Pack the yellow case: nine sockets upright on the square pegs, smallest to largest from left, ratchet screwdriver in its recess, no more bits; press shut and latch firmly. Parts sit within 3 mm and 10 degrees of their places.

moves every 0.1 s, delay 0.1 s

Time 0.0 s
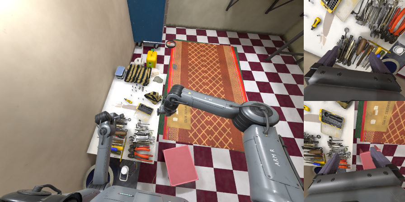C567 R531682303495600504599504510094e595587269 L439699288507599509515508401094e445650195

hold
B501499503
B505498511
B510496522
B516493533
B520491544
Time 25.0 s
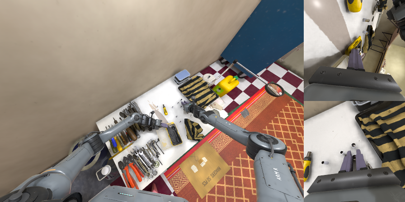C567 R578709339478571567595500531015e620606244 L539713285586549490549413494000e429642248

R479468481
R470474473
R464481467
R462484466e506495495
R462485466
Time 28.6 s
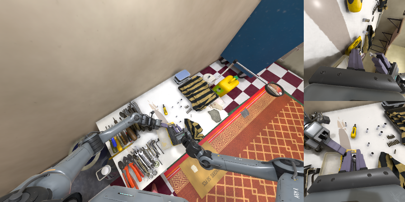C567 R554699281472563572588487546015e632607222 L539713285586549490549413494000e429642248

R506506496
hold
hold
hold
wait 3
R492502499
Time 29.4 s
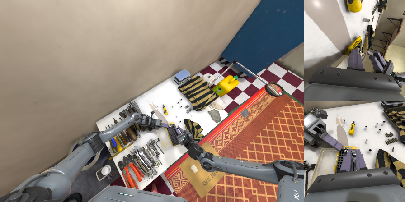C567 R555700280472563573588486546015e633608221 L539713285586549490549413494000e429642248

R484505499500499500500
R478507499
R476507500
R481510500
R488513501
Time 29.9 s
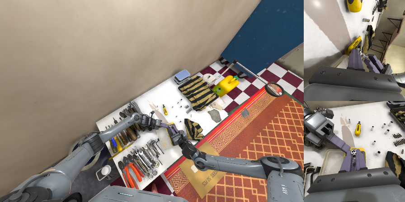C567 R545704280472563572587486547015e626615225 L539713285586549490549413494000e429642248

R495512501
R499510500
R500507499
R500504499
R499502498
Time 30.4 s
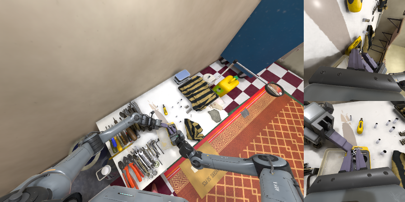C567 R544709281472563572587485547015e624618225 L539713285586549490549413494000e429642248

R498502497499500501500
R500502499498500501500
R502502503496500502500
R502503504491500505500
R502504504487500506500
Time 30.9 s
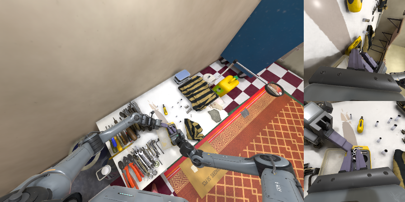C567 R544709282468567568588493548015e626615226 L539713285586549490549413494000e429642248

R502505502491499504500
R501505498
R500505497499500500500
hold
hold
R500502497e499498504
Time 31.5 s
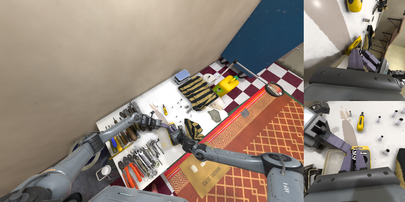C567 R545709283465570562588501548015e627612227 L539713285586549490549413495000e429642248

R500500498
R500498499
R499496500
R499497500
R499499499
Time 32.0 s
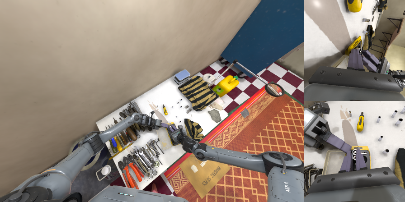C567 R545708283465571562588501548015e628610228 L539713285586549490549413494000e429642248

hold
hold
hold
hold
hold
R499500498
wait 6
R499489499
R498477499
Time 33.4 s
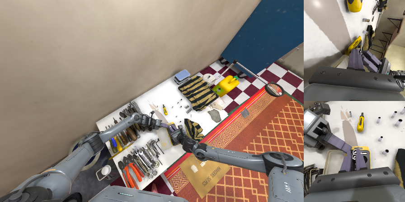C567 R545708282465571562587501548015e628609228 L539713285586549490549413494000e429642248

R495468502500502500500
R490463507500504500500
R482465513500506500500
R476468518500507500500
R473472518500508500500
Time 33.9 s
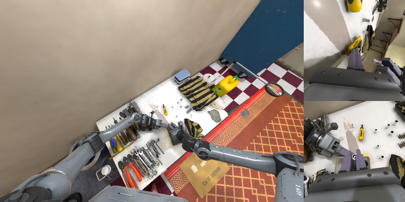C567 R539689287470571564591501542015e629605231 L539713285586549490549413494000e429642248

R476475517500507500500
R482481513500506500500e487501518
R488488508500504500500
R493494503
hold
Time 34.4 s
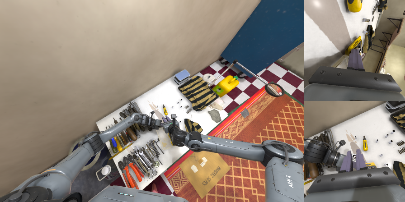C567 R529679294477571567595500532015e623607238 L539713285586549490549413494000e430642248

hold
hold
hold
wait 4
R504508495502499500500
R509516489505497499500
